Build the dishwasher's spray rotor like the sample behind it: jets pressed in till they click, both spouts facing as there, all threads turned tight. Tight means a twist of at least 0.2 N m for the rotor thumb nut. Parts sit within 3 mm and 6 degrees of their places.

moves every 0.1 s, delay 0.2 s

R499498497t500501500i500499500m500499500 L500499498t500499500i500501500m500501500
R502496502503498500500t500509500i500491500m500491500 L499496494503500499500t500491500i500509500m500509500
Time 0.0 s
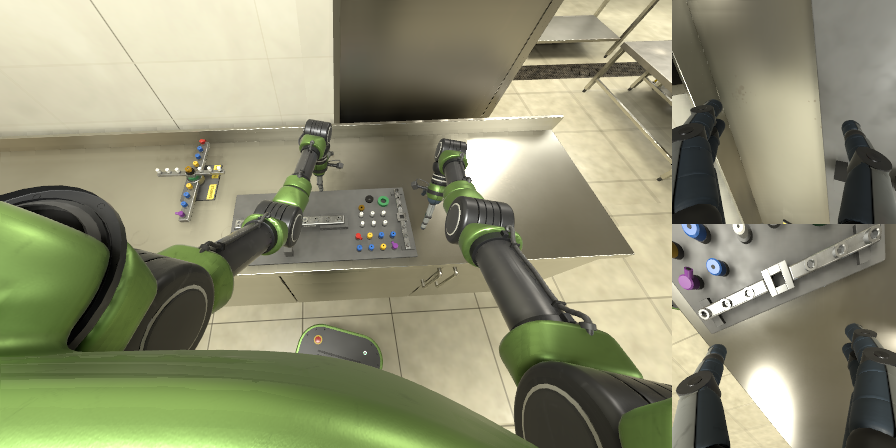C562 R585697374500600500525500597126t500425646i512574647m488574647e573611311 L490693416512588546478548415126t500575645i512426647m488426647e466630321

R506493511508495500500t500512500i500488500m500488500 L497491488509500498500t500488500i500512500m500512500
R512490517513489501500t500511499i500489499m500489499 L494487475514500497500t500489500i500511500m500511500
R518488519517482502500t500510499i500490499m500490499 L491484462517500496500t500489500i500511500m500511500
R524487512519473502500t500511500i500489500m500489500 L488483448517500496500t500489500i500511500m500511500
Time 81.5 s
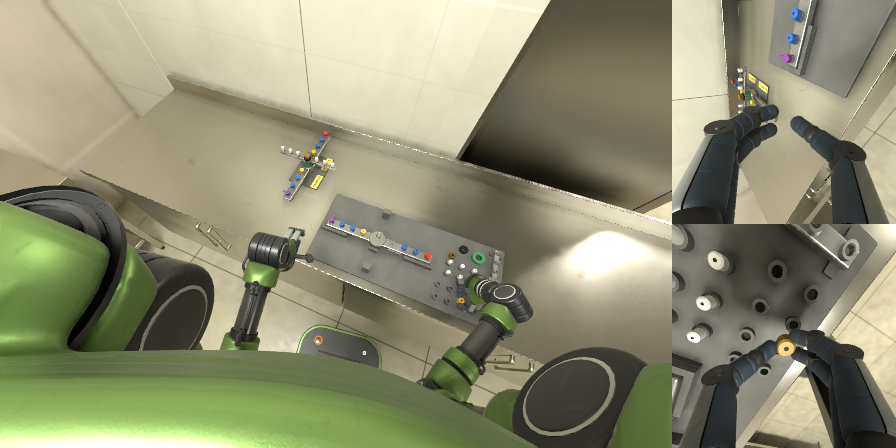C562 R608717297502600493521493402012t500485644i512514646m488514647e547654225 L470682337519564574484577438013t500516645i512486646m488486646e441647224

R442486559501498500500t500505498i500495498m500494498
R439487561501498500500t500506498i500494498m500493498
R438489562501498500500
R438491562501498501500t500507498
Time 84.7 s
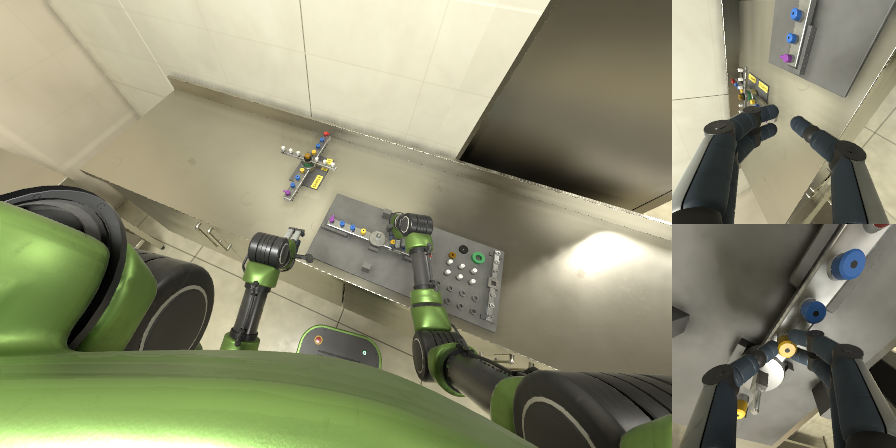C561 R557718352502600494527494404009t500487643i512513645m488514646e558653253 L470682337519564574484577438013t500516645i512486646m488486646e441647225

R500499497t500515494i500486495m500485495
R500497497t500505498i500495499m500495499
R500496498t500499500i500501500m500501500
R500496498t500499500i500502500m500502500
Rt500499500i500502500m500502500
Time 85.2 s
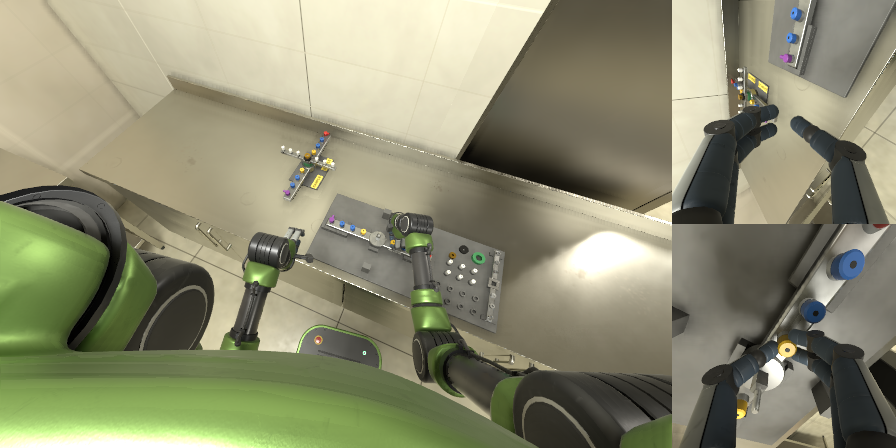C562 R557718351502600493527493404010t500487643i512513645m488514646e558653252 L470682337519564574484577438013t500516645i512486646m488486646e441647224

Rt500499499
Rt500500499
hold
hold
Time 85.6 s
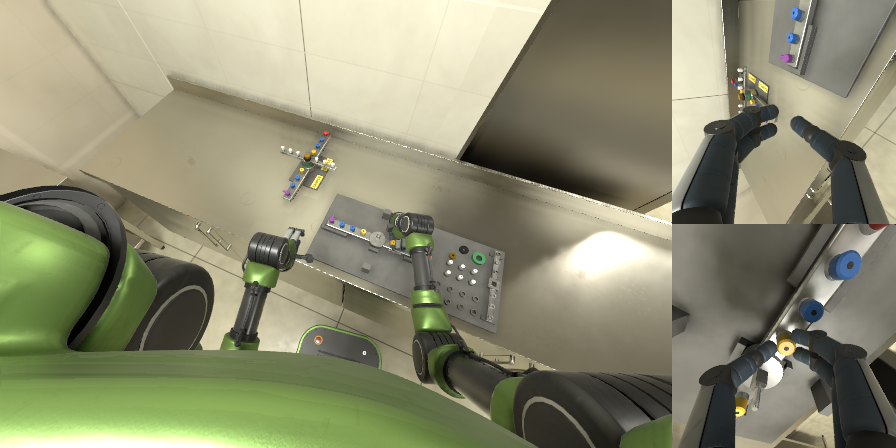C562 R557717350502600493527493404016t500484644i512516646m488517646e558653251 L470682337519564574484577438013t500516645i512486646m488486646e441647224

hold
R505490497t500501499
R513482494
R530482490500499500500
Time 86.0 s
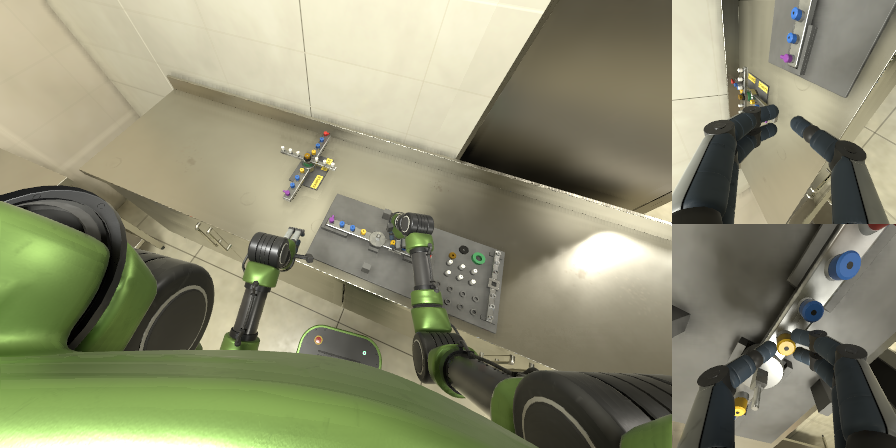C562 R557717350501600493527493404016t500484643i512516646m488517646e558653251 L470682337519564574484576438013t500516645i512486646m488486646e441647224

R545488485t500498503i500501501
R558495482500498499500t500496503i500499500m500498500
R563498480i500501500m500500501
R566499479500498499500t500501500i500498500m500498500
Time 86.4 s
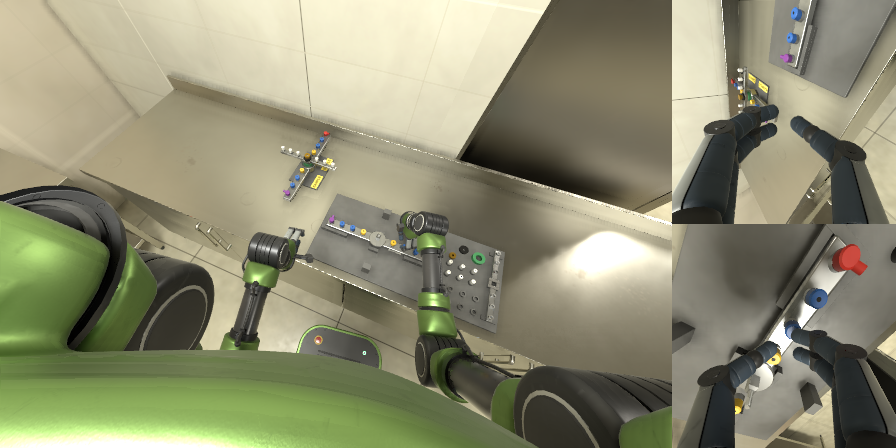C562 R565712348501600493528493404016t500484643i512516646m488517646e559654249 L470682337519564574484577438013t500516645i512486646m488486646e441647224

R566501479t500501500i500501500m500501500
R565505479500498499500
R563510480500498499500
R557512481
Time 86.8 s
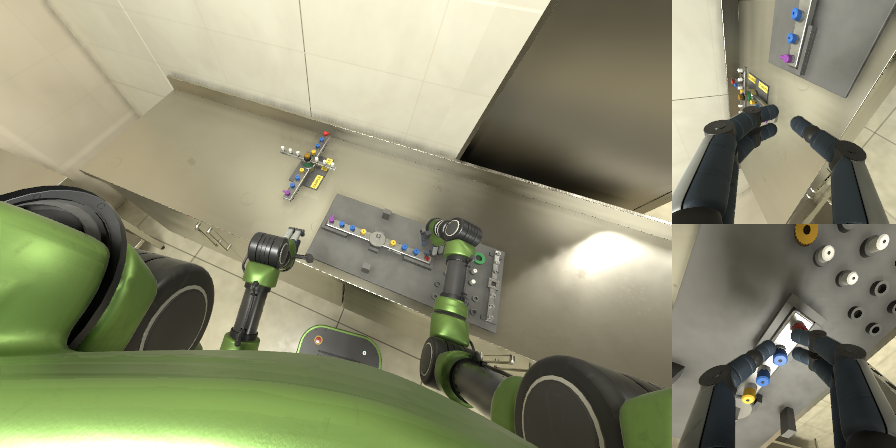C562 R589712340502600493530493405017t500482645i512516646m488516647e562654246 L470682337519564574484577438013t500516645i512486646m488486646e441647224

R549513484499498499500
R536513488
R524513492
R512509495
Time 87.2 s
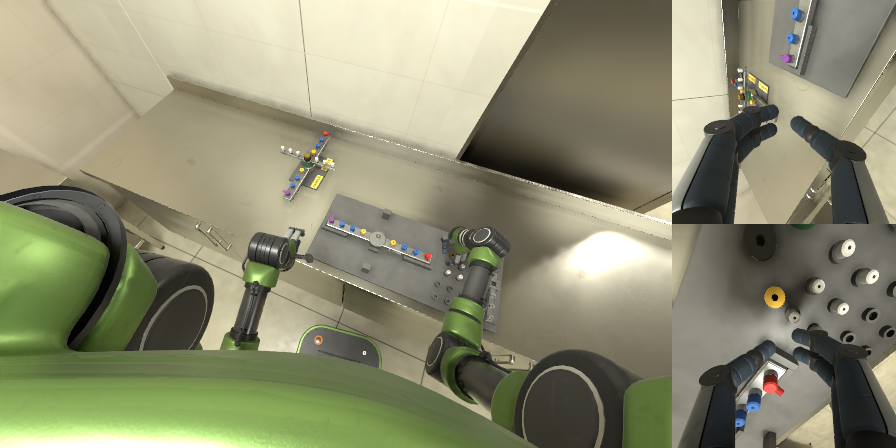C562 R607716335503600493532493406018t500482645i512517646m488517647e566653248 L470682337519564574484577438013t500516645i512486646m488486646e441647224

hold
hold
R499500499
hold
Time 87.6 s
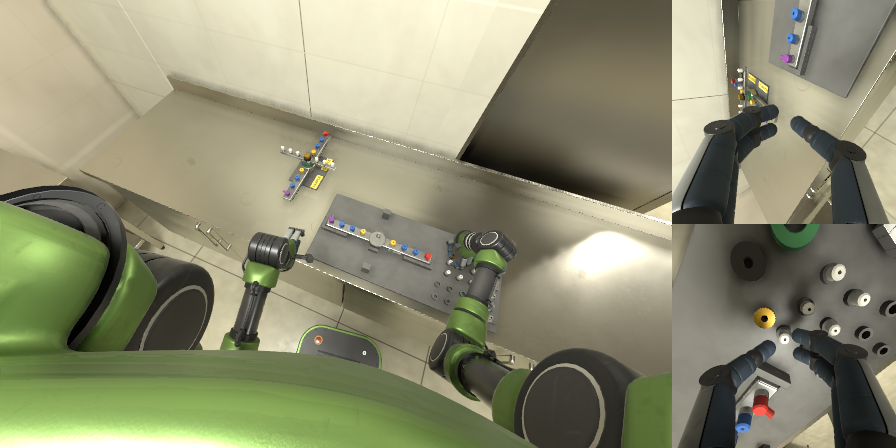C562 R612719333503600493532492406018t500482645i512517646m488517647e568653249 L470682337519564574484577438013t500516645i512486646m488486646e441647224

hold
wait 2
R500504499501500501500
R500509499
R500513499
